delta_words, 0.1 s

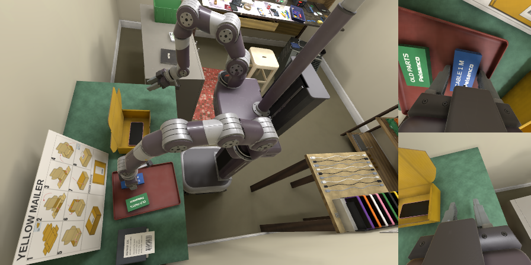R -115 806 738, -77 64 -7, -10 -1 99, 40. L -133 926 227, -1 100 0, -33 0 94, 67. Base. Camera 946, 18 85 49, 98 -21 0

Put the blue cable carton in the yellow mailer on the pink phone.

R right 0 L down 1 close 3 B500500500
